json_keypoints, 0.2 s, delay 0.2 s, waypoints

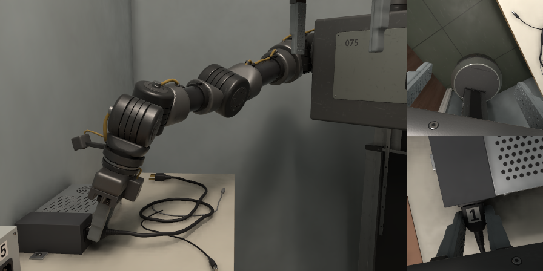R 769 -161 36, 25 -26 -93, -71 -71 1, 26. L 548 148 346, 0 0 -100, 0 -100 0, 110. Camera 1052 457 318, -64 -75 -17, -76 65 -1
{"right": {"points": [739.4, -130.1, 147.7, 785.1, -145.2, 35.4, 752.8, -177.5, 35.9]}, "left": {"points": [547.9, 148.1, 465.7, 548.2, 82.8, 345.9, 548.3, 212.8, 345.6]}}

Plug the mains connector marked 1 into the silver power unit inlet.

{"right": {"points": [747.2, -139.3, 146.6, 786.1, -164.7, 35.5, 772.0, -178.8, 35.5]}, "left": {"points": [552.5, 144.4, 464.2, 552.4, 79.4, 344.2, 552.5, 209.4, 344.3]}}
